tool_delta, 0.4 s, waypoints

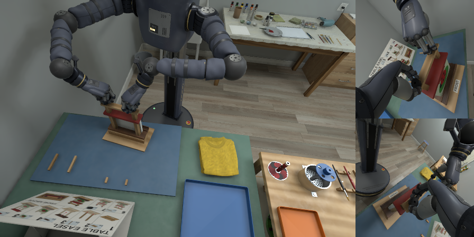R -302 626 568, -1 100 0, 99 1 16, 19, tips 15 30 124, 24 63 124, 6 66 125, -10 40 60, -21 39 54. L -166 627 529, 1 100 0, 82 -1 58, 20, tips 16 -30 124, 24 -65 125, 5 -66 125, -10 -40 60, -21 -40 54. Base. Camera 922, 5 80 60, 100 -6 0

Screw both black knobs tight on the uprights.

R499501500498500569486t501516495i499494498m500491497r500501497l500501498 L499500500501501569485t500477492i499511497m500513495r500499497l500499498 B500500500
